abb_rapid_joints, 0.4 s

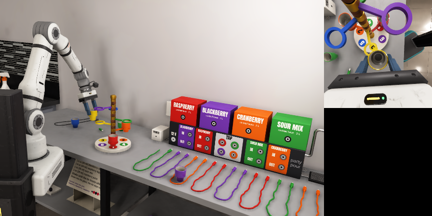R joints 16 19 114 -25 53 -62, 467 -197 1057, -16 -30 -94, -88 47 0, 53. Torso joints 558. Base. Camera -1110 -522 1518, 97 -5 -26, -4 -100 5
MoveAbsJ [16.2,19.1,114.4,-24.8,53.3,-62.2], vmax, fine, tool0;
g_MoveTo 52.8;
Set_torso [557.7];
Set_base [0.0,0.0,0.0];

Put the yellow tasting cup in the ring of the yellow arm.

MoveAbsJ [17.3,19.9,113.4,-25.0,53.2,-63.2], vmax, fine, tool0;
g_MoveTo 43.0;
Set_base [-0.1,0.0,0.0];
